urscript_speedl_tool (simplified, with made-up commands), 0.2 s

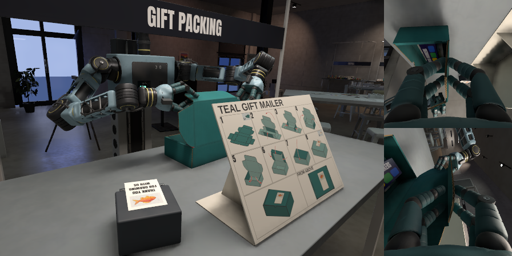R 4 114 822, 90 4 43, 10 -99 -12, 11, tips 19 -12 130, 19 16 131, -19 13 131, -19 -13 131. L 212 164 944, -39 83 -40, 64 -7 -76, 0, tips 19 4 130, 19 -8 131, -19 -8 129, -19 4 129. Base. Camera 349, 1 26 97, 100 -3 0

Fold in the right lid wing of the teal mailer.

right: speedl(in_tool([-0.002, 0.019, -0.090, 0.13, -0.01, 0.35]), a=5)
right: rq_move(170)
right: set_thumb([0.000, -0.018, 0.003])
right: set_index([0.000, 0.027, -0.002])
right: set_middle([0.000, 0.024, 0.000])
right: set_ring([0.000, -0.015, 0.000])
left: speedl(in_tool([0.000, 0.000, 0.000, 0.00, 0.00, 0.00]), a=5)
left: rq_move(255)
left: set_thumb([0.000, 0.000, 0.000])
left: set_index([0.000, 0.000, 0.000])
left: set_middle([0.000, 0.000, 0.000])
left: set_ring([0.000, 0.000, 0.000])
set_base([0.001, -0.001, 0.00])
